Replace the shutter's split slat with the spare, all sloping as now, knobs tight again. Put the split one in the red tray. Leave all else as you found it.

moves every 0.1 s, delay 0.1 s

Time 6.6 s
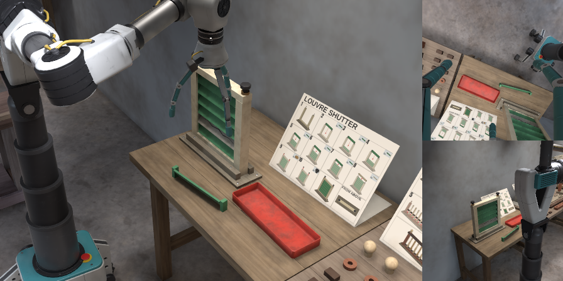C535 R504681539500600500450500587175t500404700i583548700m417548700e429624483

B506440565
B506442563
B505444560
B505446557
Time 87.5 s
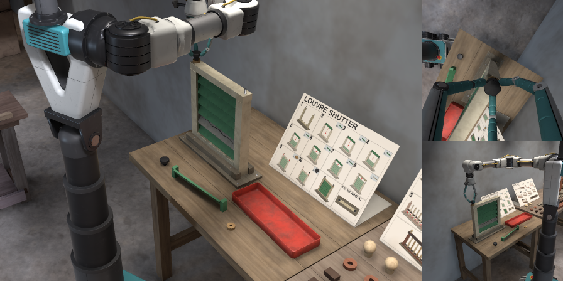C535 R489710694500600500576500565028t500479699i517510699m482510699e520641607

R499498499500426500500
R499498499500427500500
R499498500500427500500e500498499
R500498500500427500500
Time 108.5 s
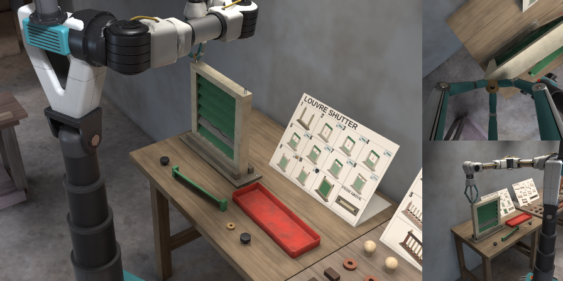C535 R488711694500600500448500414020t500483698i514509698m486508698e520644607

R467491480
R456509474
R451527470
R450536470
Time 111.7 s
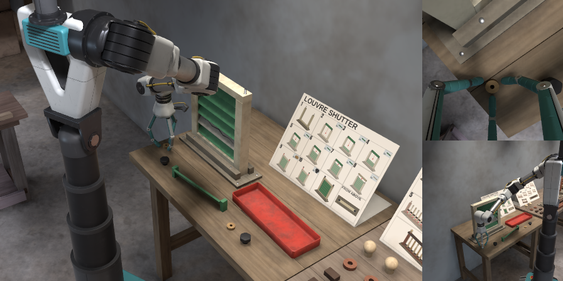C535 R458803681500600500448500415041t500472699i523513699m477513699e494691606

hold
R499496499
R499493499
R499487500e507492502
R499480499t500497500i503502500m497502500e511488502
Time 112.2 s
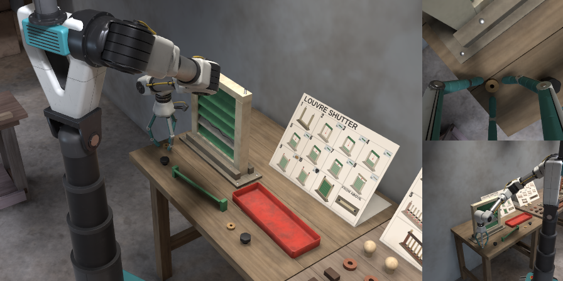C535 R458802681500600500448500414043t500472699i524514700m476514699e494690606

R502464497500504500500t500491500i508505500m492504500
R504448493500510500500t500486500i512507500m488507500
R509437488500523500500t500483500i514508500m486508500
R513434481500536500500t500483500i515509500m485509500
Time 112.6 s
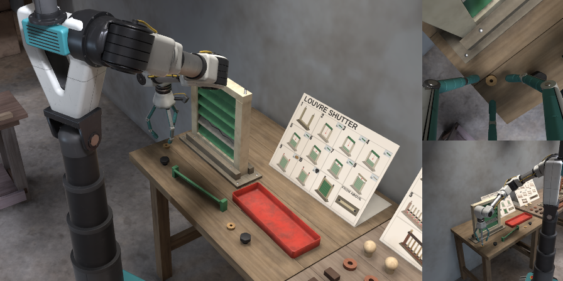C535 R458790680500600501443500418065t500461699i533519700m466519700e500685606

R517433477499545500500t500483500i516509500m485509500
R518434475499549500500t500483500i516509500m485509500
R519434475499550500500t500487501i512507500m488507500
R519434474499551500500e531483476
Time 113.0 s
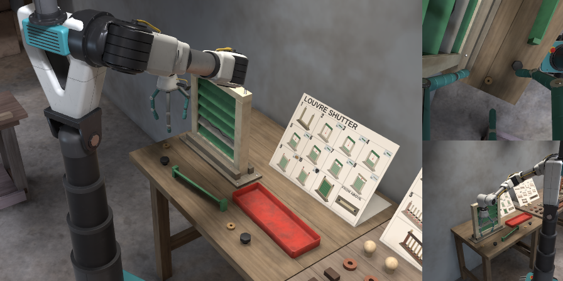C535 R464768673500600501411500455110t500438699i553531700m448530700e514680598

R519434474499551500500t500497500e529481477
R518434474499551500500
R518434475499550500500
R519435475499550500500
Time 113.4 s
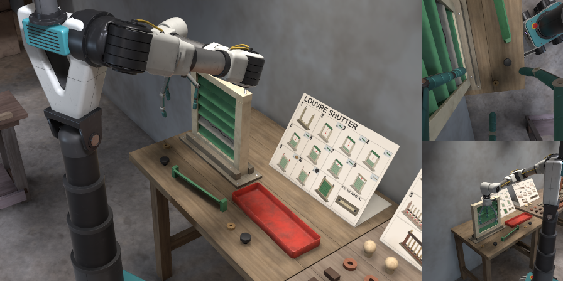C535 R471747664500600501401500512120t500433700i557533700m443533700e524674590

R520435475499551500500
R522436476499553500500e522474481
R527438480499557500500e524462481
R533443486499562501500e523458481
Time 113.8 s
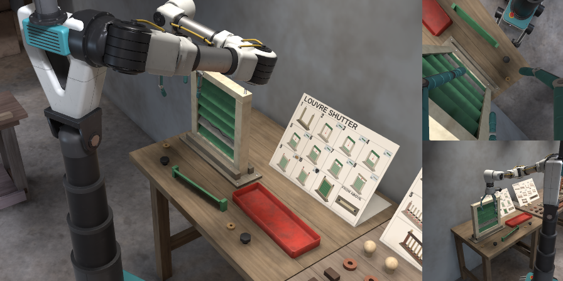C535 R478726656500600501424499565120t500433699i557533700m443533700e531668583

R536454494499565501500e520457483
R535467501499566501500e514469486
R535479508499567500500e509480490
R535488513499568500500
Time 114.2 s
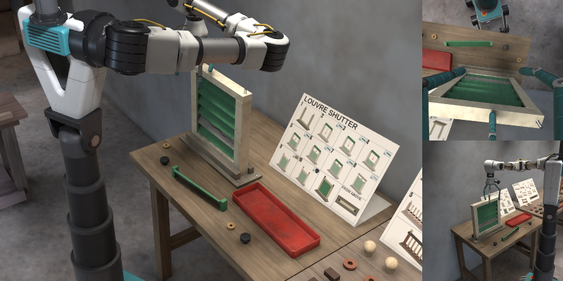C535 R490712654500600501487499599120t500433699i557533700m443533700e538655578

R536495517499569500500
R537500519500567500500
R532503519500557499500
R526504516500545499500
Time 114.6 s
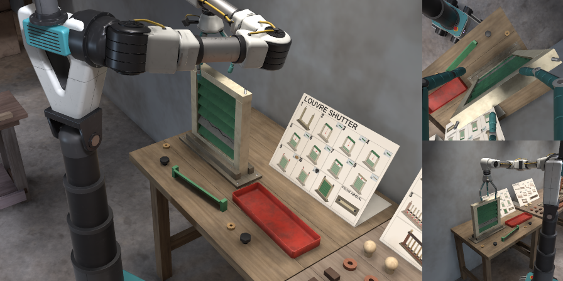C535 R503710660499600500560501580120t500433699i557533700m443533700e539653577

R515502510500527499500
R507501505501514499500
hold
hold
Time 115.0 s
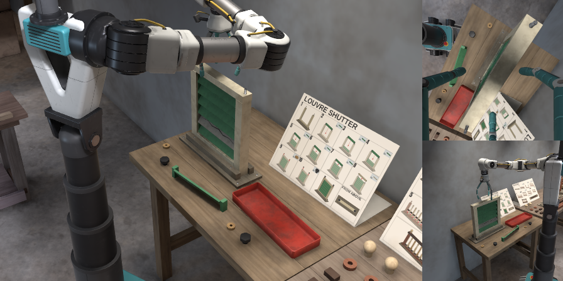C535 R508711663500600500582500557120t500433699i557533700m443533700e538654578

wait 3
R498498499
R497498499
hold
hold
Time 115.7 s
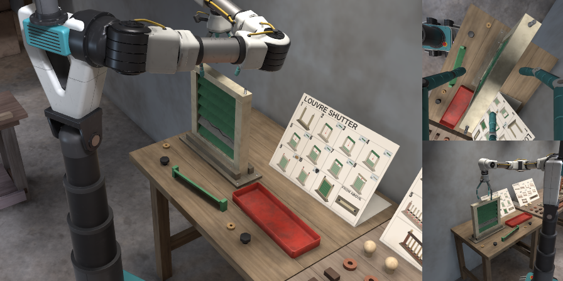C535 R508711663500600500582500557120t500433699i557533700m443533700e538654577

hold
Re502495498
Re504485497
Re506473496
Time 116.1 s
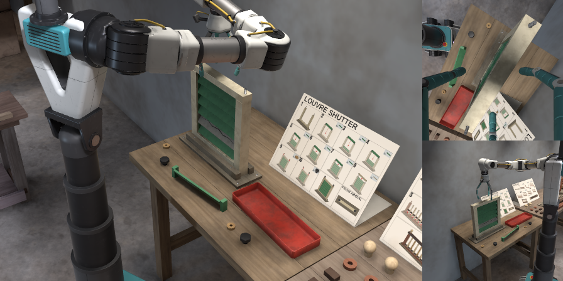C535 R508711663500600500582500557120t500433699i557533700m443533700e538654578

Re506466497
Re505461498
Re504460497
hold
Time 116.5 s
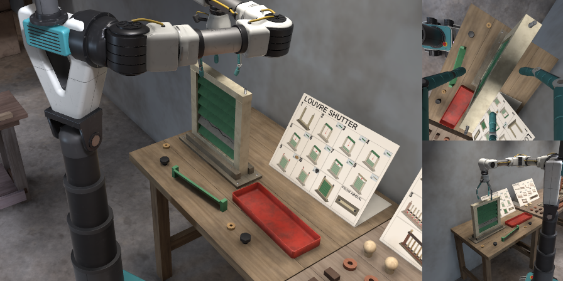C535 R508711663500600500582499557120t500433699i557533700m443533700e540644577

hold
hold
hold
hold
R499504500
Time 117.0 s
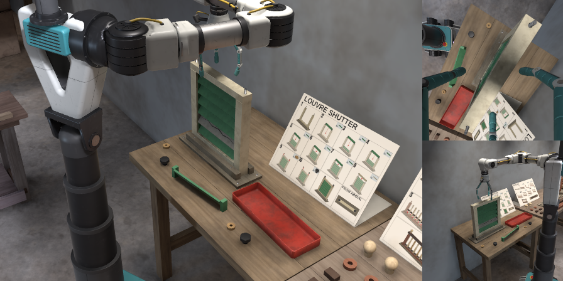C535 R508711663500600500582500557120t500433699i557533700m443533700e540637577

R499510500
R500519499
R499524500
R499525499e500487502
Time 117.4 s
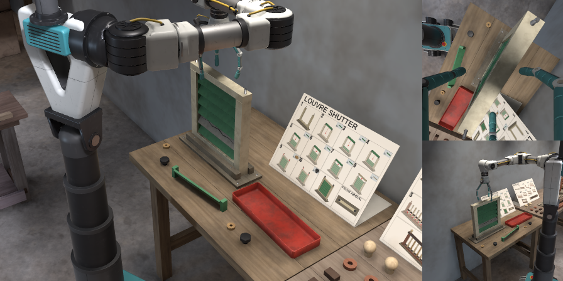C535 R508715663500600500582500557120t500433699i557533700m443533700e540638577

R499521499
R499512500500500500500
hold
hold
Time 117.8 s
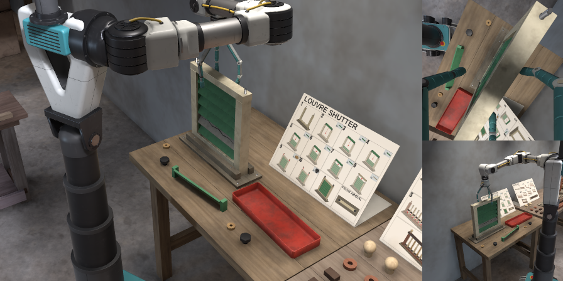C535 R508722663500600500582500557120t500433699i557533700m443533700e540635578

Rt500503500i498499500m502499500
Rt500508500i494496500m507496500
Rt500512500i490494500m510494500
Rt500512500i490494500m510494500
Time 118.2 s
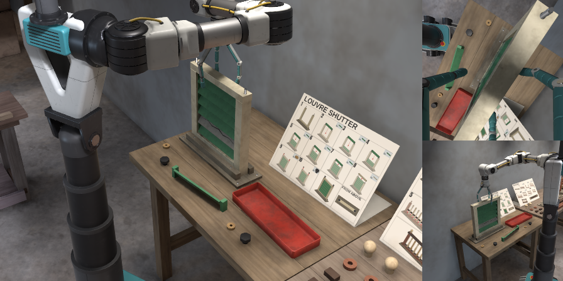C535 R508722663500600500582500557110t500439699i553531700m447531700e540635578

Rt500512500i490494500m510494500
Rt500512500i503501500m510494500
Rt500512500m510493500
Rt500512500m509493500
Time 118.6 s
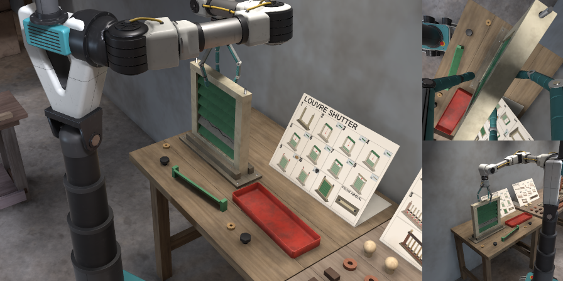C535 R509722663500600500582500557088t500455700i548528700m457527700e540635578

Rt500512500m509492500
Rt500512500m509492500
Rt500512500m509491499
Rt500512500m509491499
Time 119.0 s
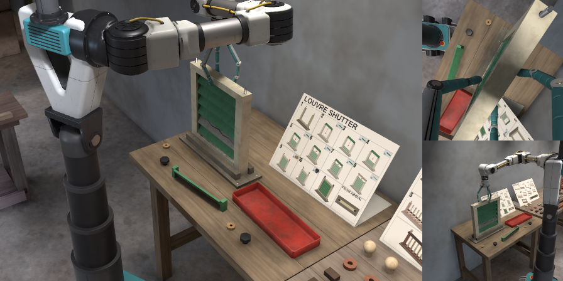C535 R509722663500600500582500557077t500470700i551530700m463526700e540635578

Rt500510500m509490499
Rt500501500m509490499
Rt500499499
Rt500506498i496498500m502492499
Rt500513497i488493500m508489498
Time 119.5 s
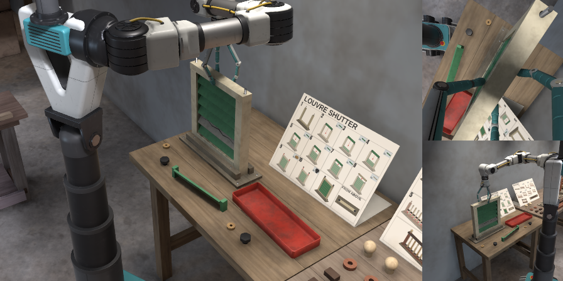C535 R509722663500600500582500557071t500476700i551530700m466526700e540635578

Rt500518496i482489499m514485496
Rt500516495m517483495
Ri492491499m516481495
Ri497491499m511481496
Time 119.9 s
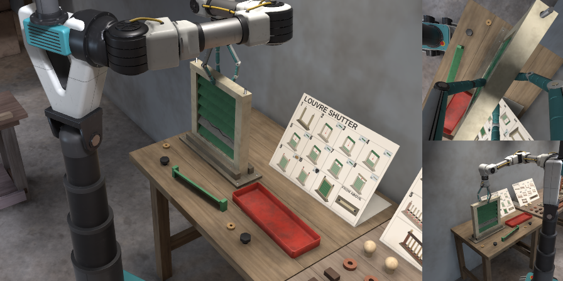C535 R509722663500600500582500557060t500479699i540527700m469527699e540635578

Ri498490499m509480497
hold
Ri498489499m508479497
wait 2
R498498500i499490500m507479498
R499497500
R501497501i500490500m506479498
R501493501
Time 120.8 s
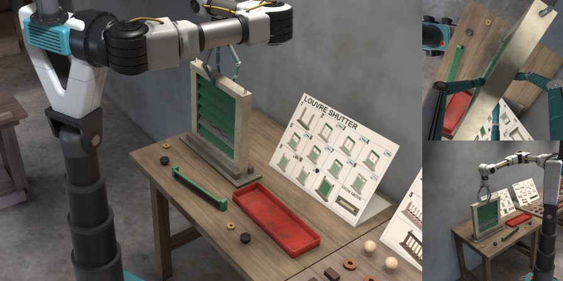C535 R509722663500600500582500557060t500478699i540525700m470525699e540635578

R500487501i501491499m505479497
R500481500
R499477500
R499475500i502491499m505482497
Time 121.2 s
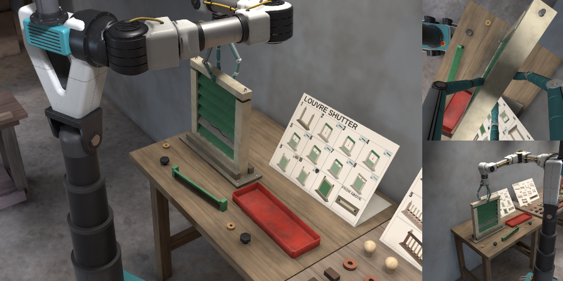C535 R509719664500600500582500557060t500476700i541524699m470523699e540634578

R498475500
R499476500
R499478500
R498482499
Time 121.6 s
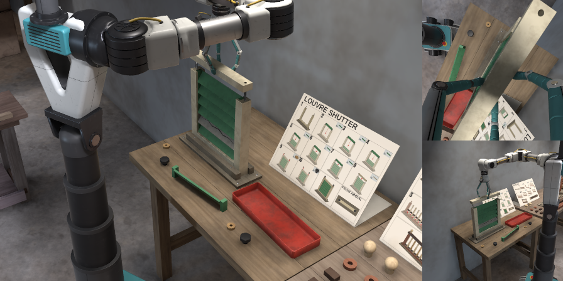C535 R510711664500600500582500557060t500476700i541523699m470523699e540631577

R498488499
hold
hold
hold
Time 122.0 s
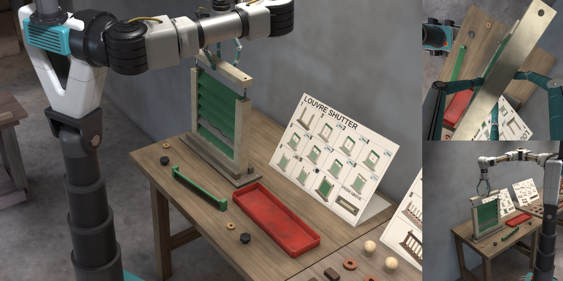C535 R510708664500600500582500557060t500476700i541524699m470523699e540630577

R500491499
R502482497e501489495
R511470488
R522464477
R533461467
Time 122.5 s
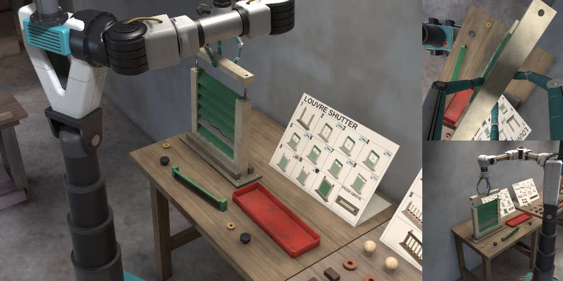C535 R511704663500600500582500557060t500476700i541524699m470523699e540627576

R540463460
R543465458
R544468457t499518495i502492500
R545474456499500500500e508496452
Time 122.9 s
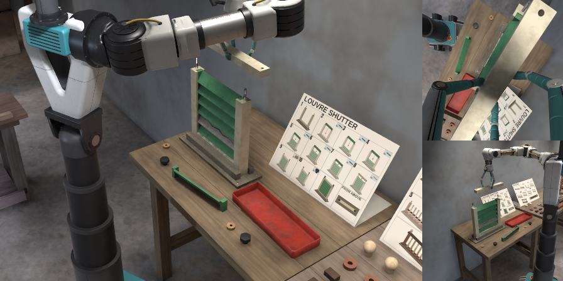C535 R523692651500600501582500557060t500476700i541523699m470523699e544623561

R547482454e506498452
R546498455
R545514456499500500500
R539532461
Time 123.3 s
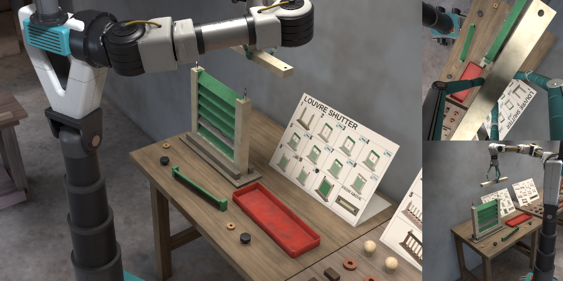C535 R539686636500600500582500557060t500476700i542524699m470523699e547623545

R533545467
R526554473
R521559477
R519561479e499517481
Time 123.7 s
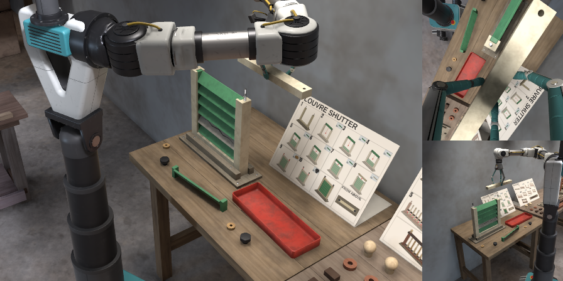C535 R552699625499600499582501557060t500476700i542524699m470523699e547629533

R518562480
R518562481
R518563480
R518563480500499500500
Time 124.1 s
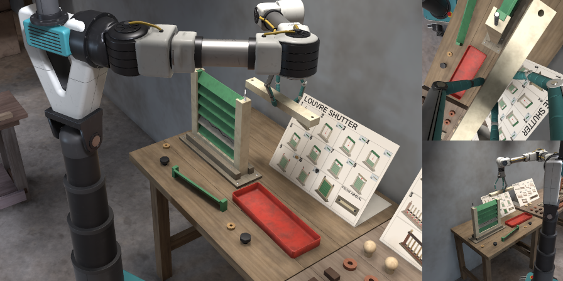C535 R558720618499600499582501557060t500476700i542524699m470523699e547635528

R518563480
R518562481
R518562481500500499500e499515501
R518562481
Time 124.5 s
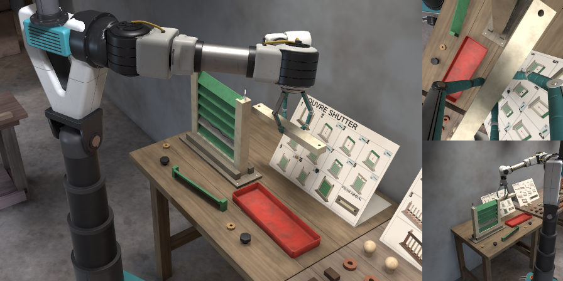C535 R565742612498600499582502557060t500476700i542524699m470523699e547641527

R518562481
R518562480
R519563480
R519562480
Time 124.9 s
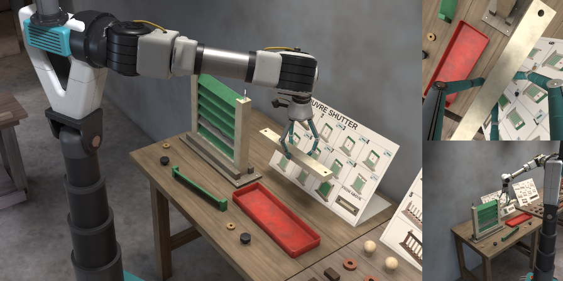C535 R571763606498600498582502557060t500476700i542524699m470523699e547647529

R518562481e497526520
R515559483e496527523
R511556487e495528526
R506548492
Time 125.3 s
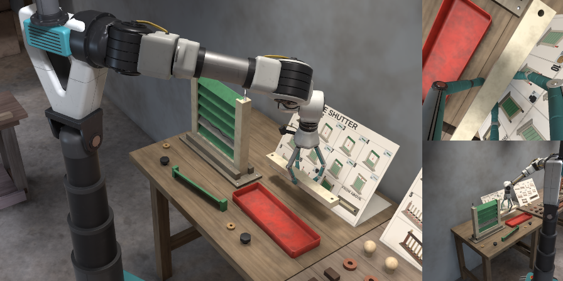C535 R578785600498600498582502557060t500476700i542524699m470523699e546655535

R502541495
R500528498
R499517499
R498509500
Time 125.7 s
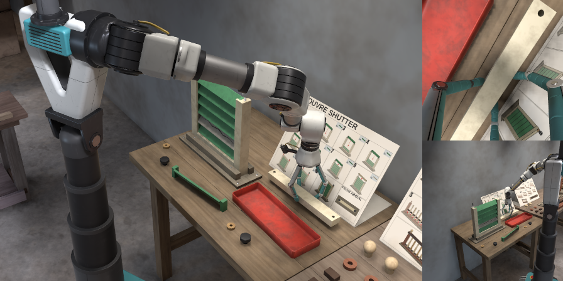C535 R580800598499600499582502557060t500476700i542524699m470523699e544664541

R498505500t499514497i501495500m506490499
Rt500505499i501498500m501496500
R499500499t500499500i501500500m499500500
Rt500499500i501501500m498500500
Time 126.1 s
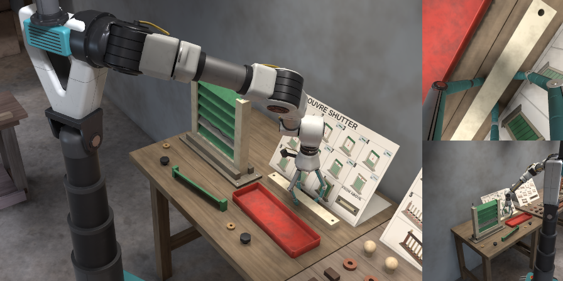C535 R580803598499600499582502557061t500475700i542524699m470523699e543666543

Rt500499500i502501500m498501500
Rt500498500i503501500m497501500
Rt500493499i505503500m494502500
Rt500482499i509505500m488503500
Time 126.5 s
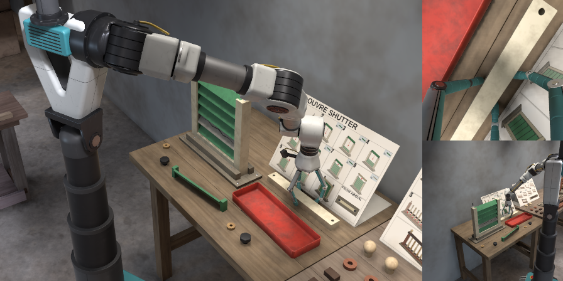C535 R580803598499600499582501557065t500473700i543525699m468525699e543666543

R498498500t500477499i513507500m485504500
Rt500478500i514508500m485505500
Rt500488500i508505500m491503500
Ri502502500m497500500
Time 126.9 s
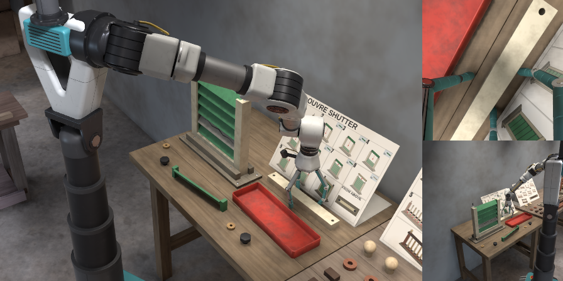C535 R580803598499600499582501557102t500449699i557532700m453529699e543666543

Ri498499500m501498500
Ri497498500
Ri496498500
Ri496498500
Ri496497500
Ri496497500
Ri496497500
Ri496498500
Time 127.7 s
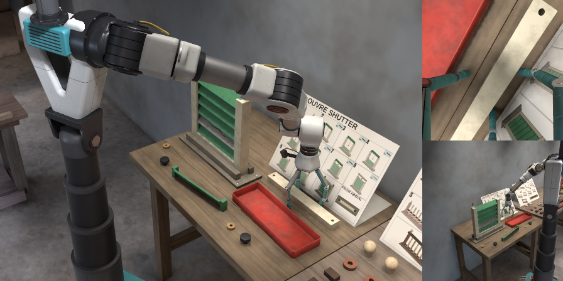C535 R580803598499600499582501557103t500444699i553530699m450528699e543666543

hold
Ri498499500
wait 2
R498495499
R498490499
R498481499
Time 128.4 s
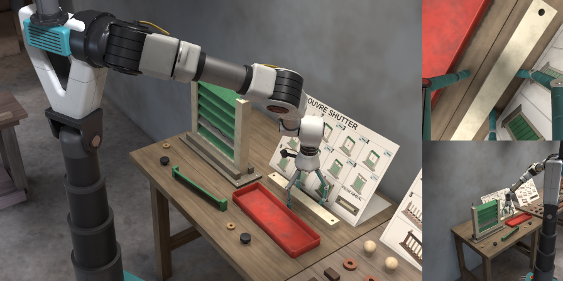C535 R580803598499600499582501557101t500444699i549528699m450528699e543666543

R498472500t500503500i497499500m503499500
R495457503i496498500m504498500
R493443506499500501500t500508500i490494500m510494500
R487435513498500503500t500501500i499499500m501499500e507470488
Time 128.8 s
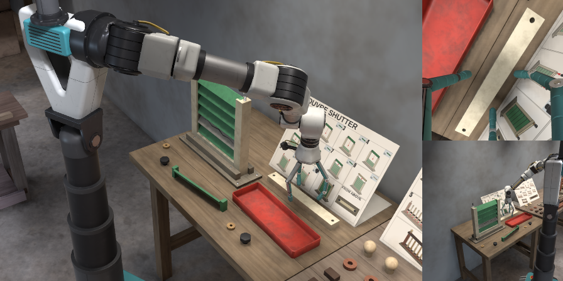C535 R579793598499600499582501557094t500447699i546527699m454527699e544661539

R482433519497500505500i501500500m499500500
R477435523496500506500t500498500i503502500m497502500
R475436525495500507500
R474436526495500507500
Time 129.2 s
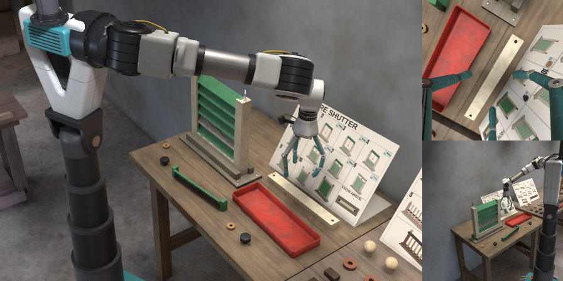C535 R574772604495600496582507557091t500448699i545526699m455526699e546651534

R473436526495500507500
R473436526495500506500e502480515
R473436526495500506500e502480519
R474436526495500506500e501480519
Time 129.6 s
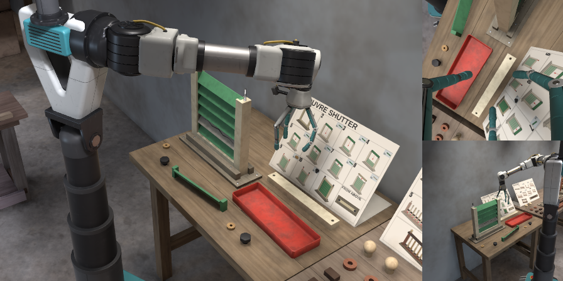C535 R565751612488599491581515556091t500448699i545526699m455526699e547645537

R474437526495500507500e500482521
R474437527496500507500e500482524
R473438528496500507500e499481528
R469442531495500507500
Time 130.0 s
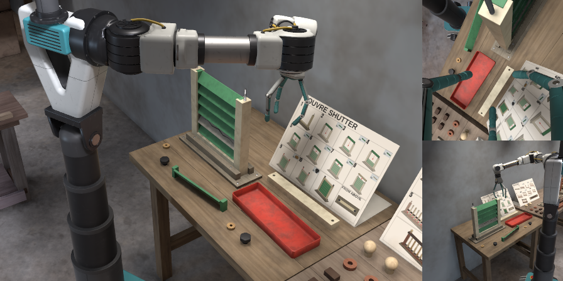C535 R557731621480597487580524555091t500448699i545526699m455526699e548638543

R465447534495500507500
R460457540494500507500
R456468544494500507500
R452482547494500508500e486496558
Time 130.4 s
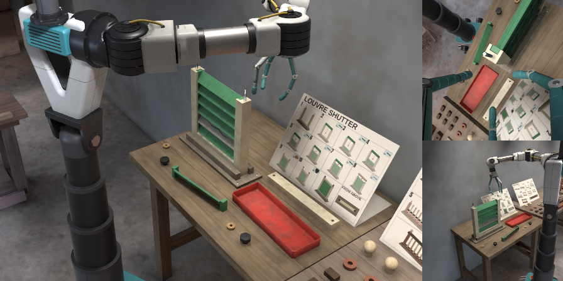C535 R545714632473594481578533554091t500448699i545526699m455526699e546633554

R450494549495500507500
R449505549496500507500
R449513549496500506500
R451518548496500506500
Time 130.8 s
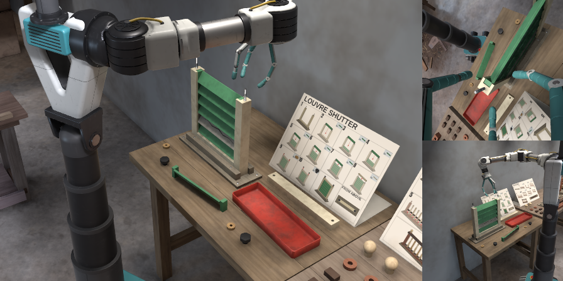C535 R529712648465591475574543552091t500448699i545526699m455526699e541632573

R453519545497500506500e470517556
R461516536498500505500e473512545
R471511526499501503500e479509533
R483505514e488507519
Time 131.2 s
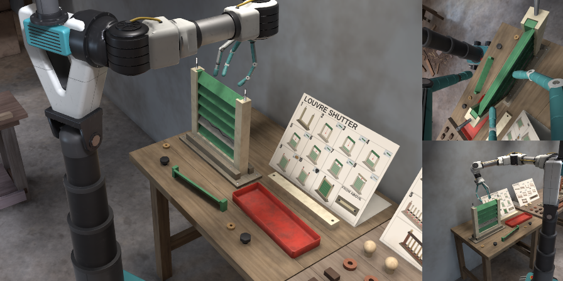C535 R514718662460587471571550550091t500448699i545526699m455526699e532637592

hold
R497500501500500500500
hold
hold
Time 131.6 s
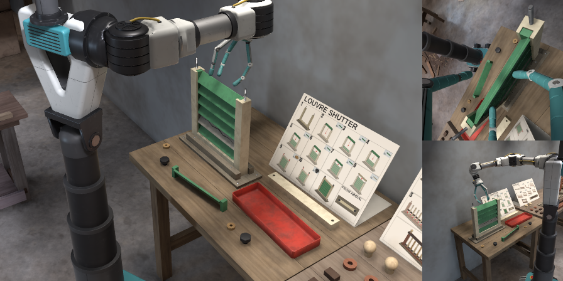C535 R511719665459586471571550549091t500448699i545526699m455526699e529639596

hold
R495505497
R492512495
R487521492
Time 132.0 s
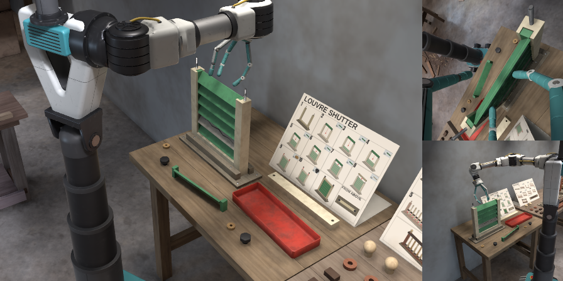C535 R511720665459586471571550549091t500448699i545526699m455526699e529639596

R485526490
R486524491
R489517493
R491509495
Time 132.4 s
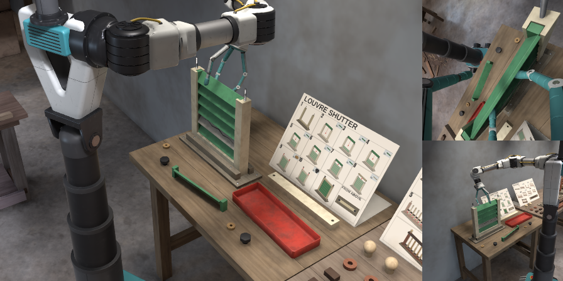C535 R507728662459586471571550549091t500448699i545526699m455526699e530643594

R493503496
R495498497
R497495498
R498491499m500499500
